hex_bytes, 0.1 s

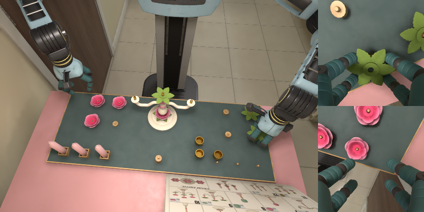R -294 573 401, 0 100 0, -97 0 -26, 44, tips 19 -30 131, 19 30 131, -19 30 131, -19 -30 131. L 348 642 243, 0 100 -1, 58 1 82, 37, tips 19 27 131, 19 -27 131, -19 -27 131, -19 26 131. Base. Camera 696, -1 87 48, 100 1 0

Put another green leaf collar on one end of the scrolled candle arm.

8008008008008008009A5800800800800800800800800800800800800800800800800800800CD7800800800800800800800800800800800800800800800
